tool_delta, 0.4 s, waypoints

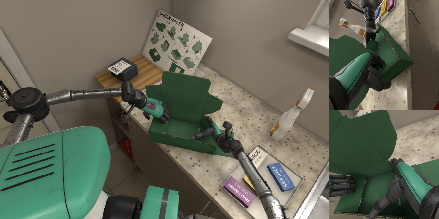R 177 741 533, -86 40 30, 40 19 89, 96, tips 21 -37 106, 21 130 107, 4 130 108, -12 131 104, -31 125 83. L -3 733 568, 6 95 29, -97 -1 23, 50, tips 15 -14 124, 21 -79 125, 4 -80 125, -12 -79 122, -28 -82 109. Base. Camera 1708, 4 76 65, 100 -5 0

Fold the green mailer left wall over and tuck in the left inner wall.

R494502504499500496500t481507504i500500501m499499501r500501500l500501501 L498506517483494506499t500501500i500502500m500500500r500500500l500501500 B500500500
